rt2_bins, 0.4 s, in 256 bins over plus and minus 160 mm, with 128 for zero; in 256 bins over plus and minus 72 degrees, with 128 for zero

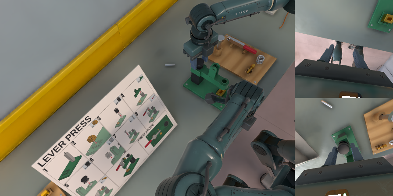R 517 -26 135, -2 -1 -100, -22 -97 1, 42. L 290 115 120, -1 0 -100, -1 -100 0, 60. Base. Camera 230 442 852, 41 -29 -87, -74 -66 -13

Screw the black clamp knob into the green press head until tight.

0 128 128 128 128 128 128 255 128 128 128 128 128 128 116 128 128 128
